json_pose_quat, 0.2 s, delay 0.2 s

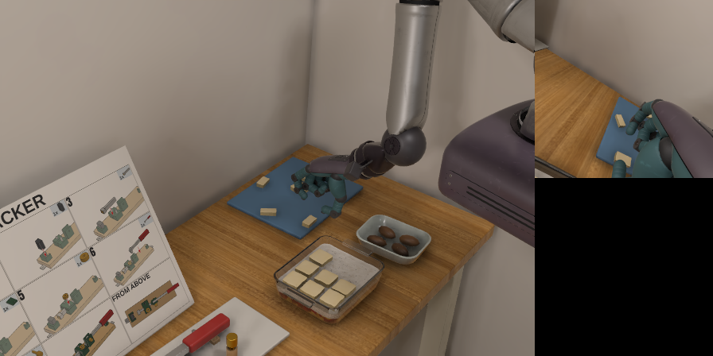R 449 101 79, 14 17 -98, 97 19 18, 21, tips 17 21 106, 17 73 108, 6 43 74, -10 40 66, -21 39 59. Camera -405 953 935, 63 -54 -55, -64 -77 3
{"arm": {"position": [0.449, 0.101, 0.079], "rotation": [0.004, 0.627, 0.771, 0.110], "gripper": 0.021, "thumb": [0.017, 0.021, 0.106], "index": [0.017, 0.073, 0.108], "middle": [0.006, 0.043, 0.074], "ring": [-0.010, 0.040, 0.066], "little": [-0.021, 0.039, 0.059]}}

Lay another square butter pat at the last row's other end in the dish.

{"arm": {"position": [0.538, 0.038, 0.078], "rotation": [0.054, 0.648, 0.760, 0.000], "gripper": 0.023, "thumb": [0.017, 0.021, 0.107], "index": [0.017, 0.074, 0.108]}}
